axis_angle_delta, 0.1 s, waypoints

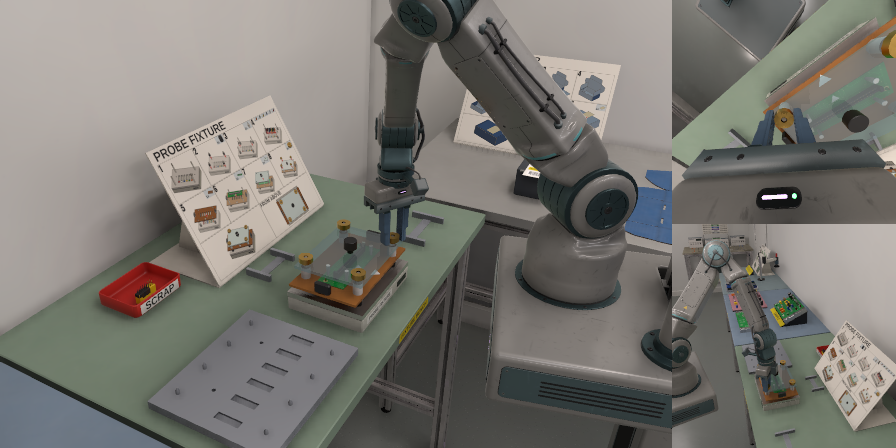R 374 -138 109, -1 0 -100, 71 70 -1, 27. Base. Camera 204 920 725, 23 -84 -48, -97 -26 0

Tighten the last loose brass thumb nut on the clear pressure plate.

position: -0.1 -0.1 0.0; rotation: -0.07 0.01 -1.00 4.9; gripper: 1.7
base: 0.0 0.0 -0.1
